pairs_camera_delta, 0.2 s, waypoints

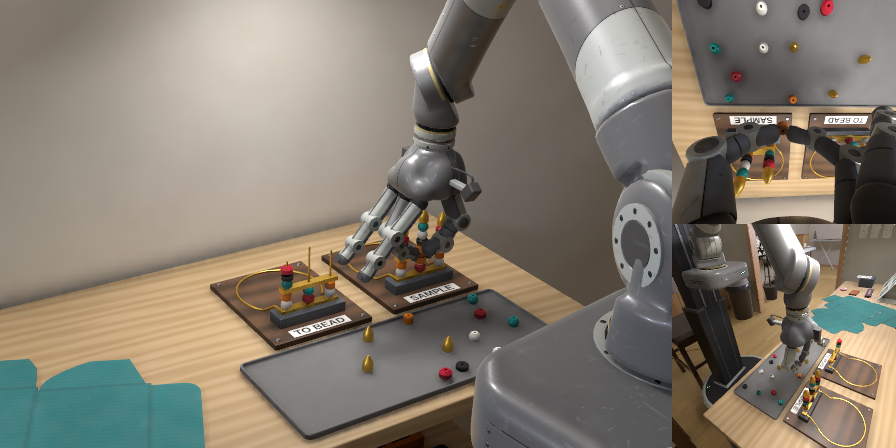R 125 47 1508, -8 91 40, -85 14 -50, 7, tips 0 -18 158, 30 116 164, 0 13 160, -30 116 165. Camera 782, 3 -91 -42

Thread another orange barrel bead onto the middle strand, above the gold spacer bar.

position x=-40 y=-30 z=-18 rotation rx=-0.6 ry=+16.1 rz=+6.9 grip=-7 thumb thumb_x=+0 thumb_y=+2 thumb_z=-1 index index_x=+0 index_y=+1 index_z=-1 middle middle_x=+0 middle_y=-3 middle_z=-1 ring ring_x=+0 ring_y=+3 ring_z=-3
